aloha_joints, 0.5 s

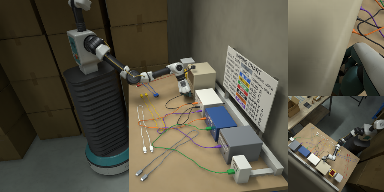R joints 26 40 66 12 -86 115, 467 -624 871, 44 8 -90, -50 -81 -31, 1, tips 17 35 106, 19 56 107, 7 45 63, -10 43 56, -22 42 51. Torso joints 370. Base. Camera -416 -1487 1658, 43 73 -53, 83 -56 -10
[0.462, 0.691, 1.153, 0.205, -1.506, 2.009, 0.01, 0.017, 0.035, 0.106, 0.019, 0.056, 0.107, 0.007, 0.045, 0.063, -0.010, 0.043, 0.056, -0.022, 0.042, 0.051, 0.370, 0.000, 0.000, 0.000]

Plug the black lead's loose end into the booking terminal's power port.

[0.538, 0.661, 1.059, 0.150, -1.489, 2.000, 0.00, 0.021, 0.057, 0.093, 0.024, 0.035, 0.093, 0.007, 0.045, 0.063, -0.010, 0.043, 0.056, -0.021, 0.041, 0.051, 0.370, 0.000, 0.000, 0.000]
